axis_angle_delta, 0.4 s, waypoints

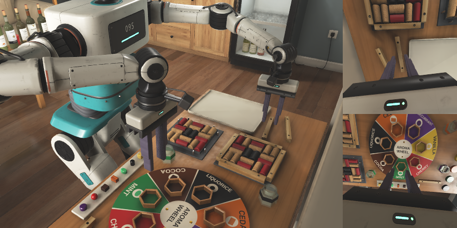R 400 -300 167, 0 0 -100, -17 -99 0, 40. L 612 193 51, 0 0 -100, -100 2 0, 32. Base. Camera 688 -773 668, -38 75 -55, 89 45 -1

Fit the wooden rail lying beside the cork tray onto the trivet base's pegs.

right position: 0.0 0.0 0.0
left position: -0.1 0.1 -2.5; rotation: 0.00 0.00 1.00 1.0; gripper: 2.6
base: 0.0 0.0 0.0
